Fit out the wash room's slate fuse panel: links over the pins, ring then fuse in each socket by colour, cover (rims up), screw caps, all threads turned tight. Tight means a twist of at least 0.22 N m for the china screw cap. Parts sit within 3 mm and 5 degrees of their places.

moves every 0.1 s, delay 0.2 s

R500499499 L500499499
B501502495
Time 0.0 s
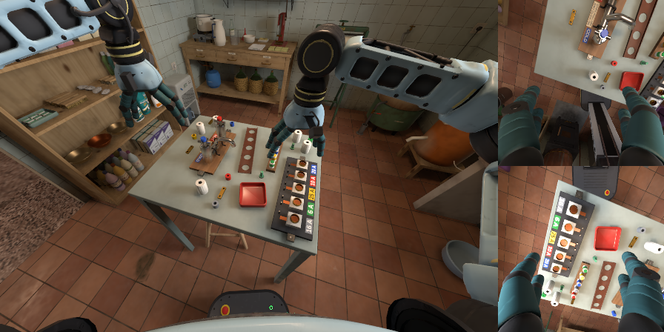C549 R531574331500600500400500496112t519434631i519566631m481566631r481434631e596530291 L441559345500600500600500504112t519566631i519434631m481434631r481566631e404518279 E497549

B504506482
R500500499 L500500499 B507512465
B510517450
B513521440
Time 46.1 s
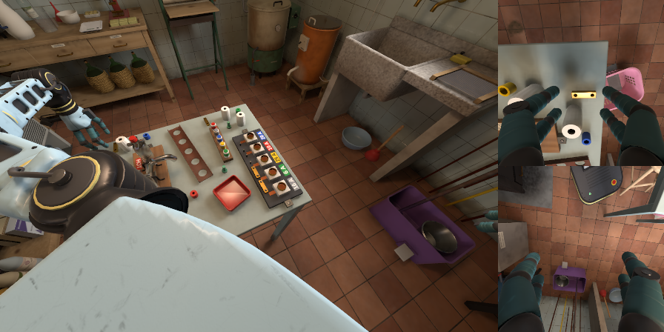C557 R615571255500600500446500584112t519434631i519566631m481566631r481434631e618539182 L357620358501600499461501592059t519537631i519462631m481463631r481537631e391551292 E535557

L499500499
hold
hold
hold
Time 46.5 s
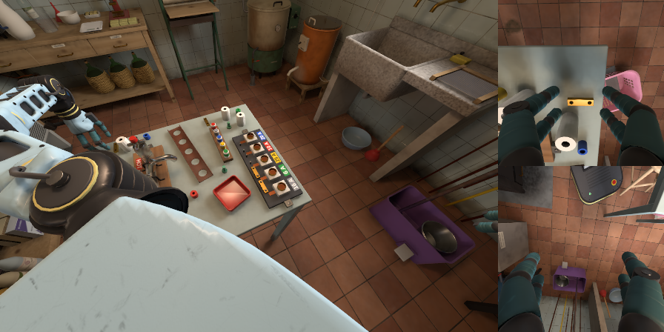C557 R615571255500600500446500584112t519434631i519566631m481566631r481434631e617539182 L356622359500600500461500592059t519537631i519462631m481463631r481537631e391551293 E535557

hold
hold
hold
L502499498
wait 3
L501502499
L502506499
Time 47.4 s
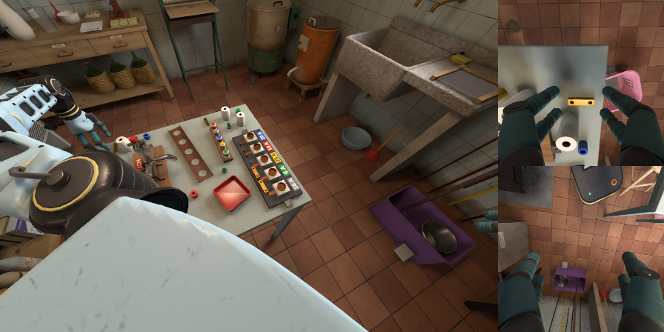C557 R615571255500600500446500584112t519434631i519566631m481566631r481434631e617539182 L356622359500600500461500592059t519537631i519462631m481463631r481537631e391551293 E535557

L503512499
L503516499
L503517499
L502516499
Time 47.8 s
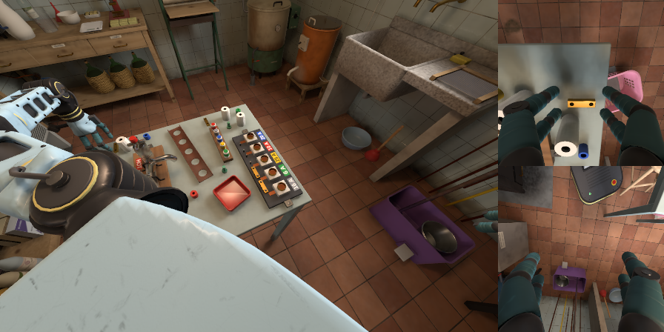C557 R615571255500600500446500584112t519434631i519566631m481566631r481434631e617539182 L357627359500600500461501592059t519537631i519462631m481463631r481537631e391552293 E535557

L501512499
L500508499
hold
hold
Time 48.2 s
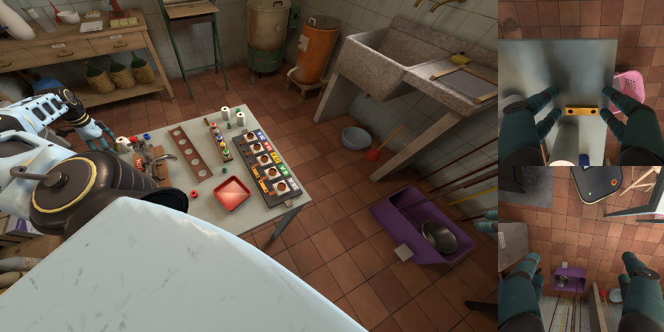C557 R615571255500600500446500584112t519434631i519566631m481566631r481434631e617539182 L357631359500600500461500592059t519537631i519462631m481463631r481537631e392553295 E535557

hold
hold
Lt500495500i500505500m500505500r500495500
hold
Li500505500m500505500
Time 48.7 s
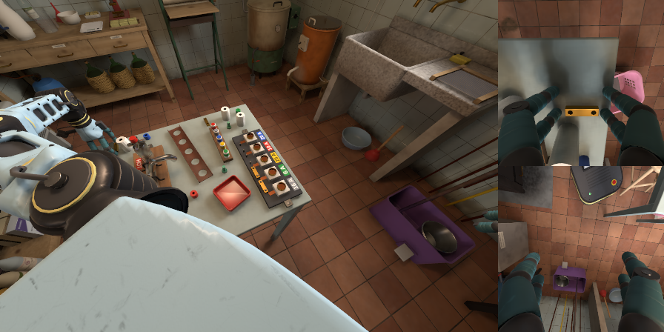C557 R615571255500600500446500584112t519434631i519566631m481566631r481434631e617539182 L357631359500600500461500592058t519537631i519463631m481463631r481537631e392553295 E535557

Lt500495500i500505500m500505500r500495500
Lt500495500i500505500r500495500
Lt500495500m500504500r500499500
Lt500498500i500503500r500496500
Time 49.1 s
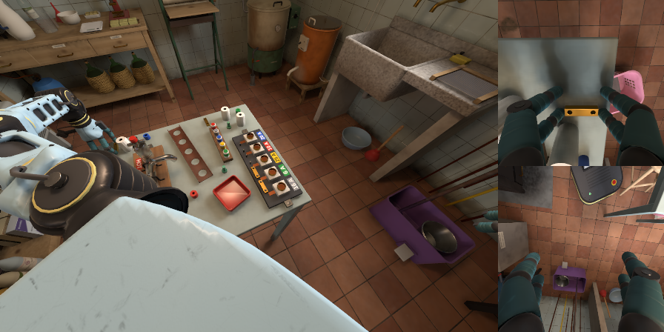C557 R615571255500600500446500584112t519434631i519566631m481566631r481434631e617539182 L357631359500600500461500592048t519533631i519469631m481468631r481534631e392553295 E535557

Lm500504499
Lr500495499
hold
hold
L499501497
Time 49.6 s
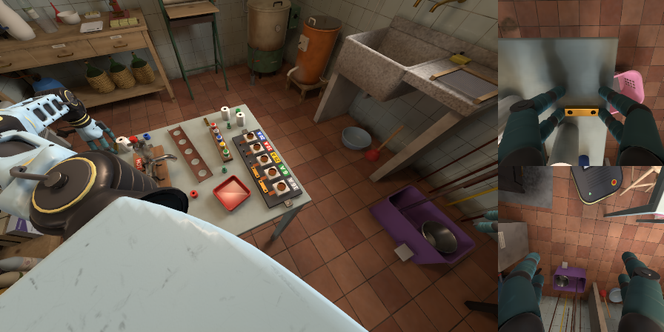C557 R615571255500600500446500584112t519434631i519566631m481566631r481434631e617539182 L357631359500600500461500592045t519532631i519471631m481468631r481533631e392553295 E535557

L498500495
L494500491
L491499487
L489499484500499500500
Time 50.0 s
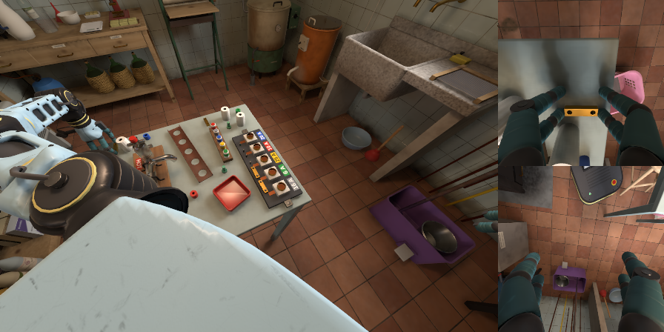C557 R615571255500600500446500584112t519434631i519566631m481566631r481434631e617539182 L357631358500600500461500592045t519532631i519471631m481468631r481533631e391553294 E535557

L488500482m500504500
L488500482e496503488
L489500482e496504489
L491500486
